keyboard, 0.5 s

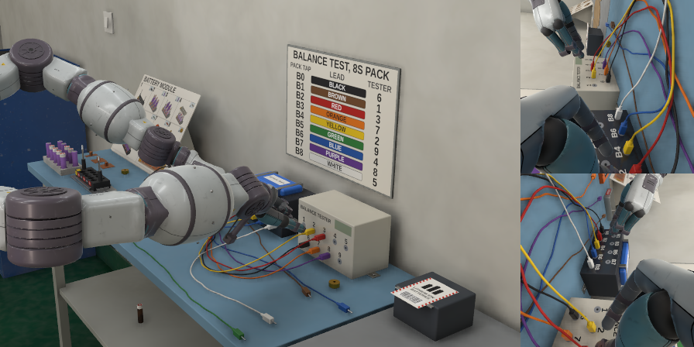R 79 645 1522, 74 60 31, -33 -7 94, 5, tips 21 40 153, 24 76 155, 9 55 92. L -66 681 1789, 64 62 45, -63 10 77, 5, tips 21 -40 153, 24 -76 154, 8 -55 92. Base. Camera 763, 0 32 95, 100 0 0

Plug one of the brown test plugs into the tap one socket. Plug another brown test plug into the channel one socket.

R> a3 r1 s18 i1 e11 L> a12 r7 w20 q7 x1
